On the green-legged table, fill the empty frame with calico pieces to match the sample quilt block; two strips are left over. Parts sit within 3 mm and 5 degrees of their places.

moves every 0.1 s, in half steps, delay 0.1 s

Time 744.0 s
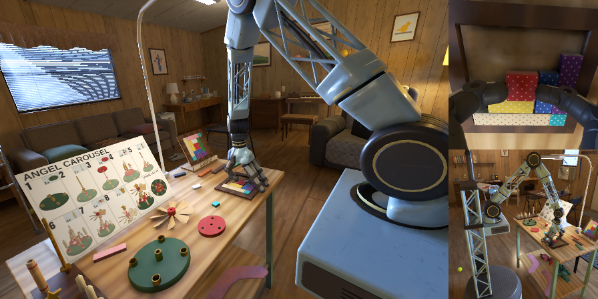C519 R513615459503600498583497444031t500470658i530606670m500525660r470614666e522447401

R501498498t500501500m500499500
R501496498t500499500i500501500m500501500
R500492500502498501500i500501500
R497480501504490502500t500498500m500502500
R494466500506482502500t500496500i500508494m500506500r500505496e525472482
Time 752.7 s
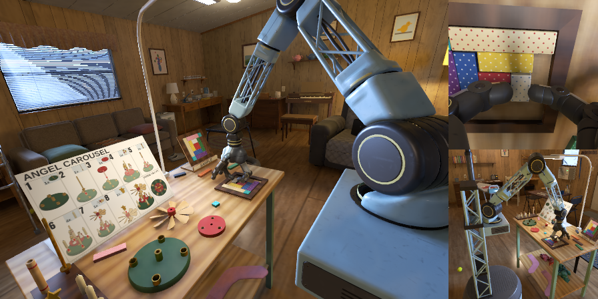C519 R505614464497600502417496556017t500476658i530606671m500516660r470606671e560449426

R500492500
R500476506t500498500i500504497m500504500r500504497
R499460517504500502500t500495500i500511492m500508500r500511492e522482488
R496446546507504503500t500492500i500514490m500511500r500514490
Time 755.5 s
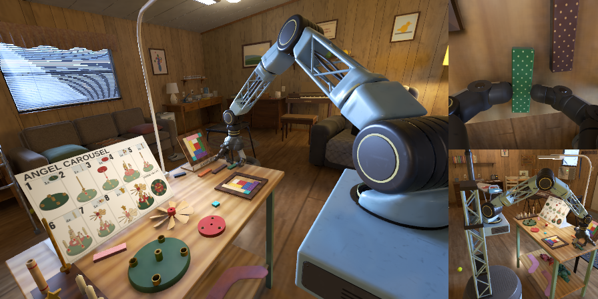C519 R506618514497600503427495568019t500476658i530622660m500518660r470624657e565473446

Rt500501498i500501499m500497498r500498502
Ri500498502m500496497r500494505
R501498498t500503499i500496504m500495498r500493506
R502478494502506501500i500495504m500496499r500493505
R504456491504514502500i500496503r500493505
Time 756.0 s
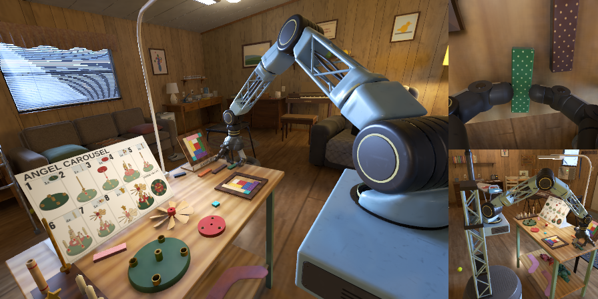C519 R506618514497600503427495568017t500476658i530619662m500517660r470619662e565473446

R506434481507526503500i500496503r500493505
R510428472507536505500i500496503m500496498r500492505
R513432462507542505500
R520444456504544506500t500502499i500497502r500495503
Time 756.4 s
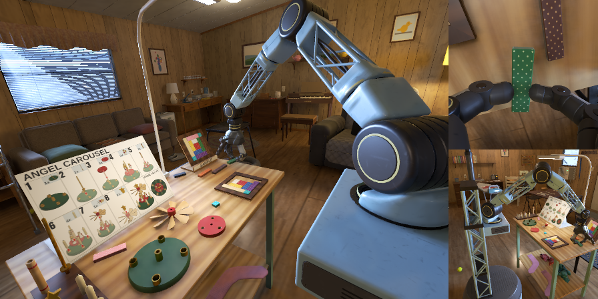C519 R507606511495600508439491579017t500477658i530614666m500517660r470611668e565461438

R521462448504544506500
R523476445502546505500
R521492439502546505500i500498501
R516506440500546506500
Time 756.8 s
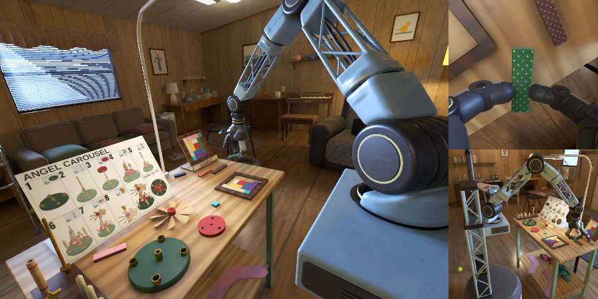C519 R511597501494599513469486594017t500477658i530611668m500517660r470606671e564447425

R515514439498544506500i500497501e481476468
R514520441494546504500i500497502e478484474
R510522439493546501500e472490478
R510524439491546501500
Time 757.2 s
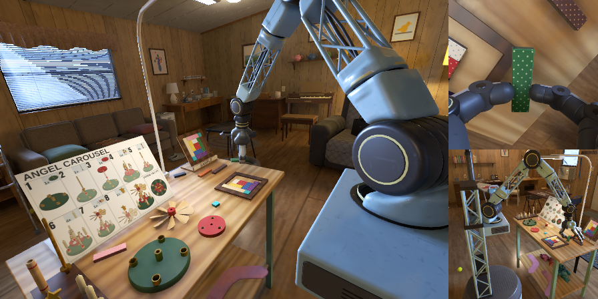C519 R515600488495599514502486599017t500477658i530608670m500517660r470606671e559442418

R512524440492544499500
R513526438490544498500
R509526441490542498500
R509526447492538499500
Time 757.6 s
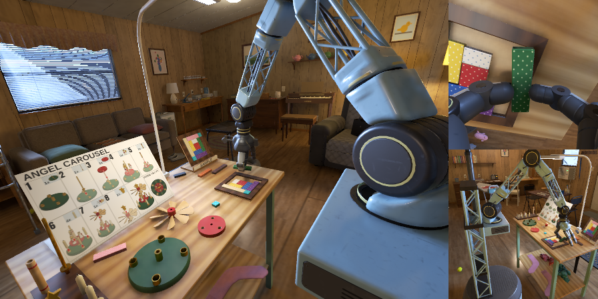C519 R517605475499600509534492594017t500477658i530607671m500517660r470606671e553440413

R508524460493530497500
R506522470494522498500
R502514484
hold
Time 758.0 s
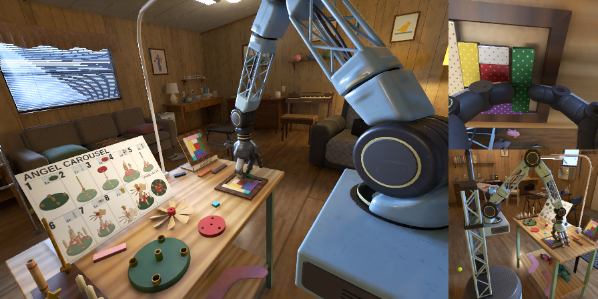C519 R519610466502600504554496584017t500477658i530606671m500517660r470606671e548441412

hold
R500504504496500498500
R501510509494500500500
R500514506
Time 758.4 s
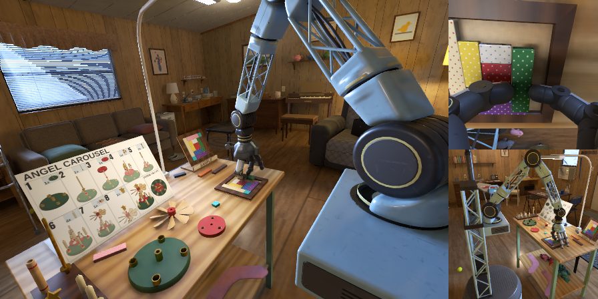C519 R519611466502600503555496583017t500477658i530606671m500517660r470606671e547442413

R501512503
R501510498
R501510498
R500508496
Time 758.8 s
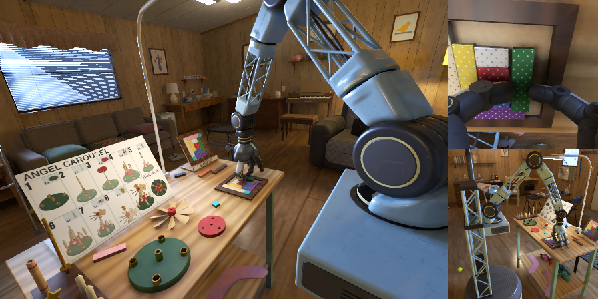C519 R519613467502600501555498583017t500477658i530606671m500517660r470606671e547444416

R500504494
R500502494
Rm500495497
R499500497
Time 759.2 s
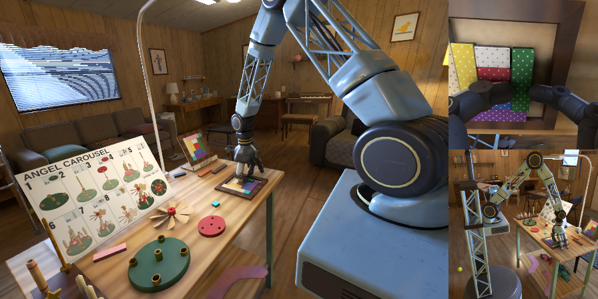C519 R519615466502600501555498583017t500477658i530606671m500517660r470606671e547445416

hold
hold
hold
Rt500501500m500498499
R500498500t500501500m500500501
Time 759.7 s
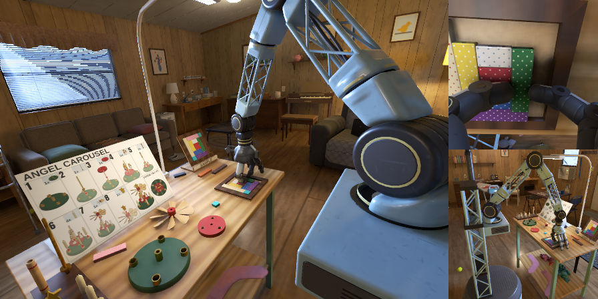C519 R519615465502600501555498583017t500476658i530606671m500517660r470606671e547445416

R500496500t500499500m500501500
R500492500
R497476501501506503500t500497500i500504497m500504500r500504497
R491458505501512507500t500495500i500511492m500508500r500511492
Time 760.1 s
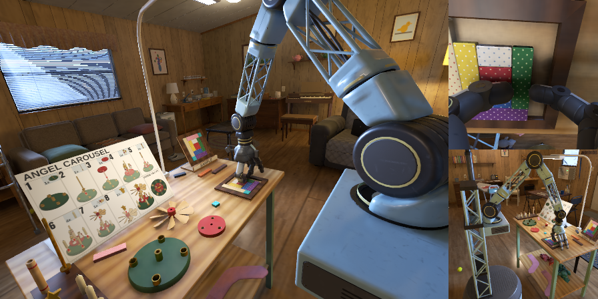C519 R519614465502600501555498583018t500476658i530606671m500517660r470606671e547444415

R485436511502524510500t500492500i500514490m500510500r500513491
R477426519502536510500t500492501i500512491m500510500r500511493
R471428523500542511500t500495500i500508494r500508494
R471440527498546510500t500498500i500504496r500505496
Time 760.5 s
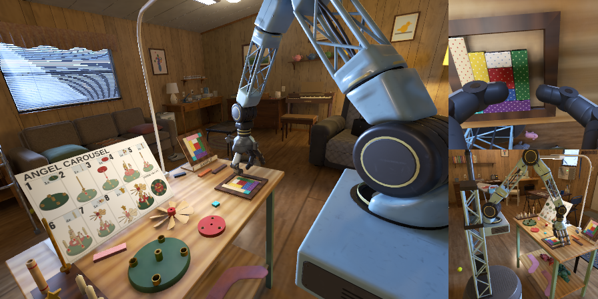C519 R516602468496600503568500573034t500469658i530620661m500527660r470619662e551438409

R473456534497546512500i500502498e508492490
R469470537496546509500i500502498r500502498e501500503
R470484542494546508500i500503497r500501499
R466496546492546508500i500505496
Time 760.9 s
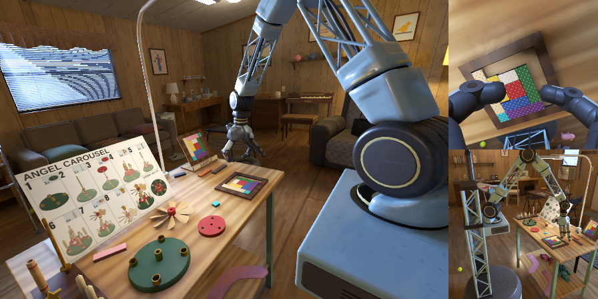C519 R510592474490599504588507547040t500467658i530621660m500530660r470624658e552435406

R465508548490546504500
R464518550488546502500i500503497
R464526550487546499500
R465530548486546498500
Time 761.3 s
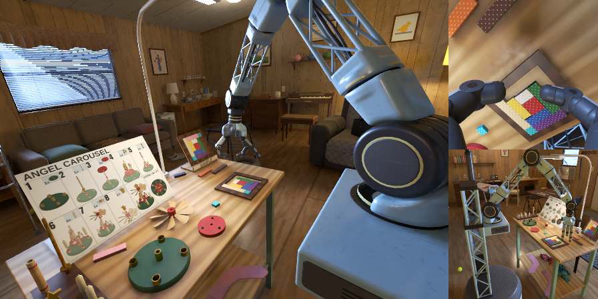C519 R503593484488599500598512514040t500467658i530625657m500530660r470625657e546441411

R466530546484544498500
R467532547484544496500
R465534548483544495500
R466538546483542493500
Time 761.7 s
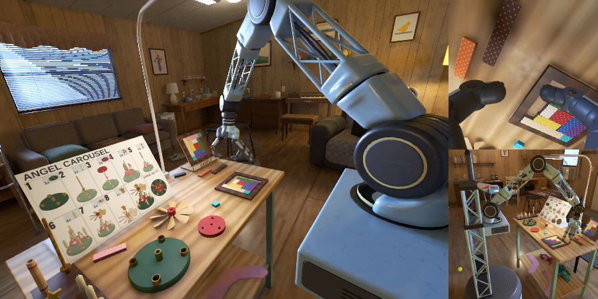C519 R495599494489599493598509480040t500467658i530625657m500530660r470625657e536453420

R468538545483540493500
R471534540486536492500
R478530532490530494500
R484528524493522495500
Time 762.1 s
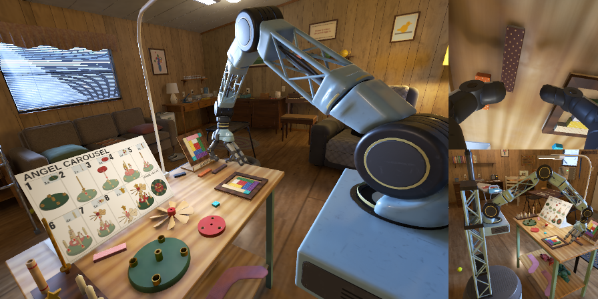C519 R489607503491598483588500452040t500467658i530625657m500530660r470625657e527469428

R493516512496512498500
R496506505
hold
hold
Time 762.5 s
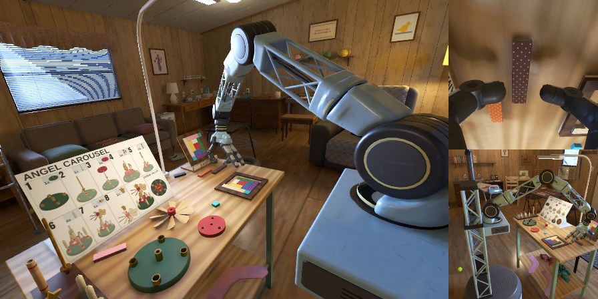C519 R487611506492598480582496443040t500467658i530625657m500530660r470625657e525475432

R499512497t500503500m500498500
R496524494t500506500m500495500
R494530493m500495500
R496526494500502500500t500504500m500495500e501512507
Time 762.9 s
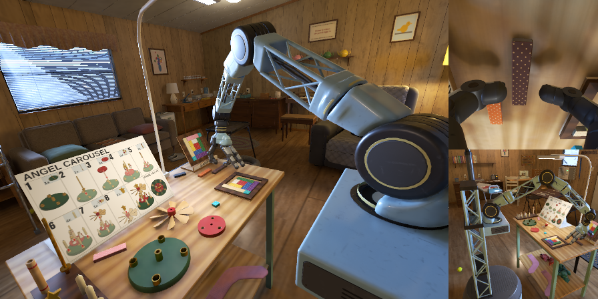C519 R486613505491598480582496443036t500469658i530625657m500529660r470625657e524476432

R500518496t500503500m500495500
R503512499m500495500
R500506500t500503500m500495500
R500504500t500504500m500495500
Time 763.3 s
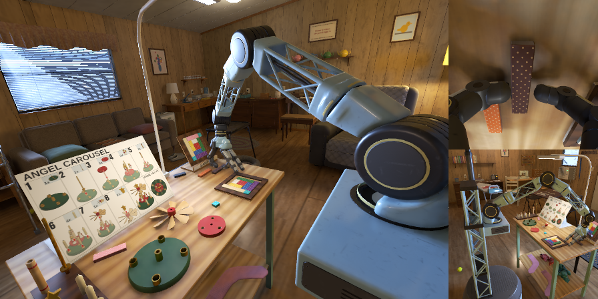C519 R486617505491598480582496443025t500473658i530625657m500522660r470625657e524478433

Rm500495500
Rt500504499m500495500
R500500500t500500499m500499499
Rt500501498i500497503m500497498r500497502
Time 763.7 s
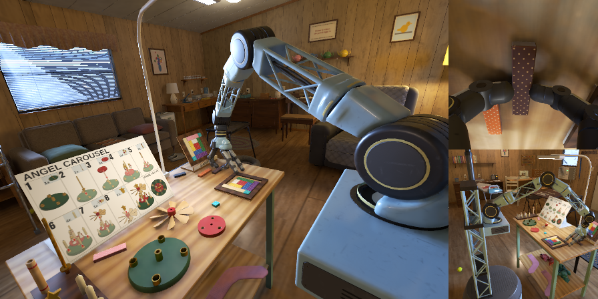C519 R486618505491598481582496443017t500477659i530625657m500517661r470625657e524479433

Ri500493506m500496498r500493506
R500498500500498500500t500502499i500493506r500493506
R503478497502492501500i500493506r500492506
R507456494506486500500t500503499i500493505m500496498r500492506
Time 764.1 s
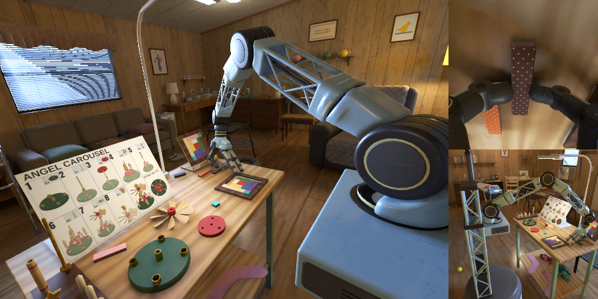C519 R486617505491598480582496444017t500476658i530618662m500517660r470618663e524479433

R512432486510474502500i500495504r500492506
R517424481512464503500r500492505
R522424479512458503500i500497502r500495503
R525432476513456501500i500500499
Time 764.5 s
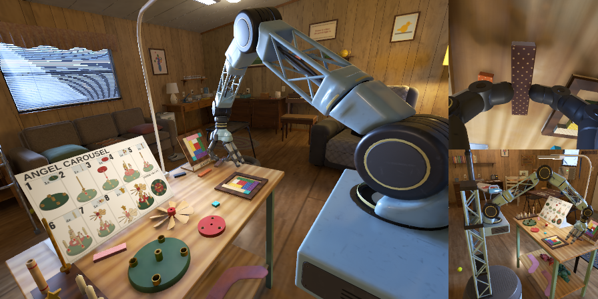C519 R489604502493599486592501461017t500476658i530613667m500517660r470608670e527467427

R529442473512456498500i500501499r500498501
R533454468510454498500i500498501
R536468465508454497500i500494504
R541482463507454494500i500495503
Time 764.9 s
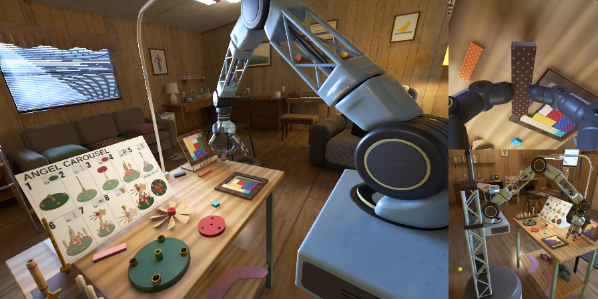C519 R495593496497600493600503494017t500476658i530611668m500517660r470605671e533454418

R547492461503454493500i500496502
R549500460502454490500e523470481
R551510461502454490500
R547520459498454490500
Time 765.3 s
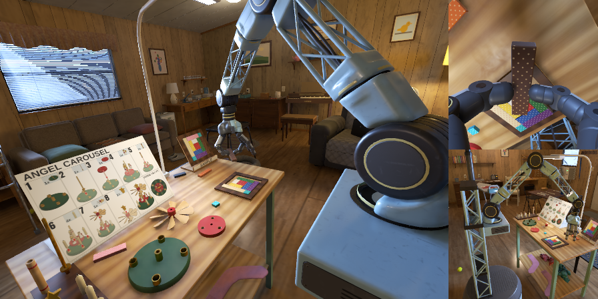C519 R505592488504600496596497527017t500476658i530606671m500517660r470605671e538446413

R545530460496454490500
R545538460493454491500
R543542459490454492500
R542544461490456492500
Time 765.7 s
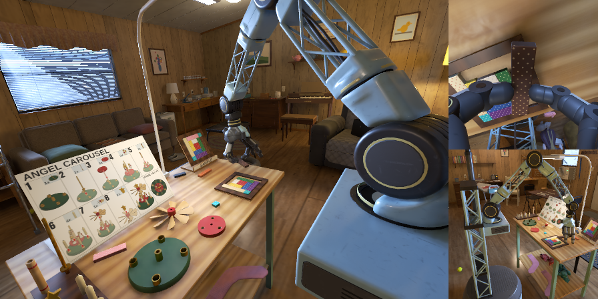C519 R514598480511599496582493557017t500476658i530606671m500517660r470605671e540444412

R539544464490460492500
R533542466490462494500
R526538474492470494500
R520532482494478498500
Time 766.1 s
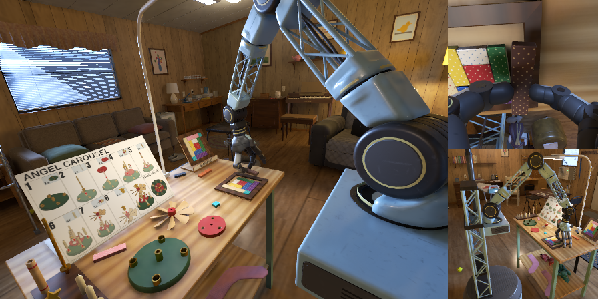C519 R522607472518598493561495579017t500476658i530606671m500517660r470605671e541446415

R509518489496488498500
R504506495
hold
hold
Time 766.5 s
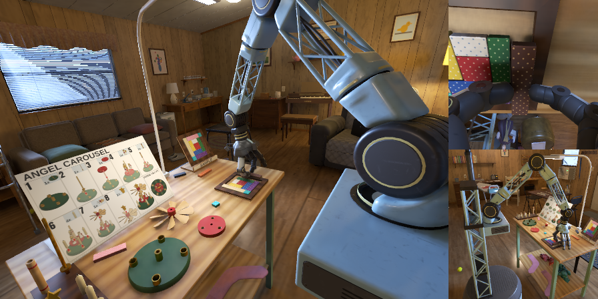C519 R524611470519598492555496584017t500476658i530606671m500517660r470605671e541448417

R499504502497502503500
R499510502491502505500
R501514503
R500514500
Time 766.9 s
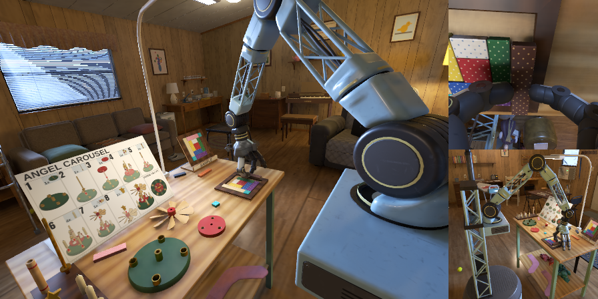C519 R524612470517598489556500583017t500476658i530606671m500517660r470605671e542449419

R499510497
R499506497
R502504496
R502504496
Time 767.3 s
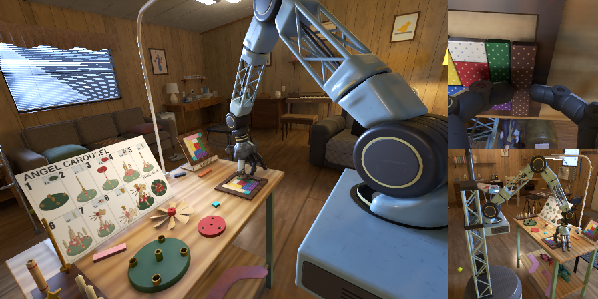C519 R524614470517598488556500583017t500476658i530606671m500517660r470605671e542451420

R501504498
R503504499e507502505
hold
hold
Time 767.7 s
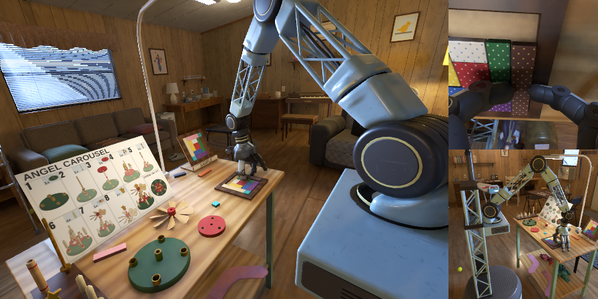C519 R524615470517598488556500583017t500477658i530606671m500517660r470605671e542451421

hold
Rt500502500
R500498500t500501500m500499499
R498496499t500499500m500501500
R498494499500498500500
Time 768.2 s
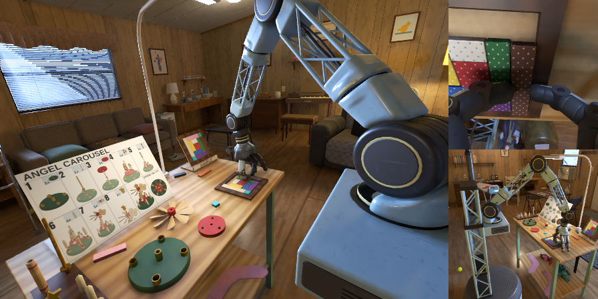C519 R524615470517598488556500583017t500476658i530606671m500517660r470605671e543451421

R497486497503486503500t500498500m500502500
R496476494504474506500t500496500i500509494m500506500r500509494
R495468487507460509500t500493500i500513491m500509500r500514491
R489466485510450513500t500491500i500513491m500511500r500514490
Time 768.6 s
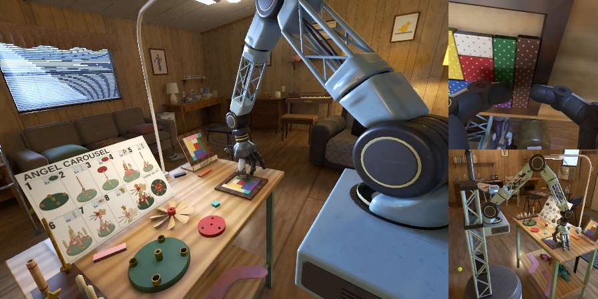C519 R523612469516598491548500588021t500475658i530608669m500519660r470607670e544448419

R488466482512444514500t500494500i500510493r500510492
R487468484512444512500t500497500i500507495r500506495
R484472482513444510500m500502500
R482474482514444508500i500501499r500502498
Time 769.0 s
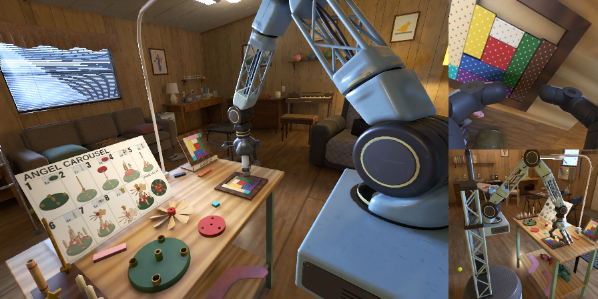C519 R521605466508600504512495599039t500467658i530623658m500530660r470623659e550439411

R482476480517444507500i500501499
R482476480517444505500i500502498r500501499
R478478480516444502500r500504497
R474480479517444501500
